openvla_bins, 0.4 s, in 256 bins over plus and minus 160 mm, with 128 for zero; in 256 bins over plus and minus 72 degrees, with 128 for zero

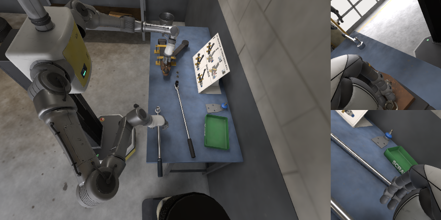R -48 98 956, -7 49 87, 97 -19 18, 43, tips 14 21 134, 25 81 135, 7 80 136, -11 81 131. L 7 -410 1309, -7 49 87, 29 -82 49, 14, tips 16 -35 135, 26 -64 136, 7 -65 135, -11 -43 71. Base. Camera 1025, 7 -50 -87

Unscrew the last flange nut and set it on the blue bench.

128 128 128 128 128 128 106 128 128 128 128 128 128 128 128 128 128 128 128 127 127 128 134 87 56 0 129 115 123 127 135 125 128 135 125 128 128 124 128 128 128
